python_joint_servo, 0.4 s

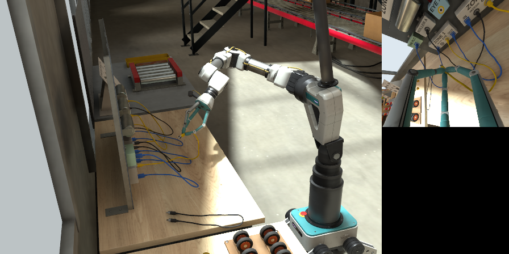R joints 122 49 -99 108 -107 46 40, 705 -36 192, 70 42 -58, -50 -30 -82, 4, tips 0 -8 198, 7 2 199, -9 3 199. Torso joints 211. Base. Camera 1006 1560 986, -18 -88 -43, -97 23 -7
arm.servo_j([2.131, 0.852, -1.733, 1.890, -1.859, 0.799, 0.701])
arm.gripper.move(0.004)
arm.move_thumb(0.000, -0.008, 0.198)
arm.move_index(0.007, 0.002, 0.199)
arm.move_middle(-0.009, 0.003, 0.199)
torso.move(0.211)
base.move(0.000, 0.000, 0.000)

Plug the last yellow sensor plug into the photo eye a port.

arm.servo_j([2.170, 0.689, -1.727, 1.787, -2.078, 1.066, 1.114])
arm.gripper.move(0.000)
arm.move_thumb(0.000, -0.007, 0.198)
arm.move_index(0.001, 0.001, 0.198)
arm.move_middle(-0.004, 0.002, 0.197)
torso.move(0.213)
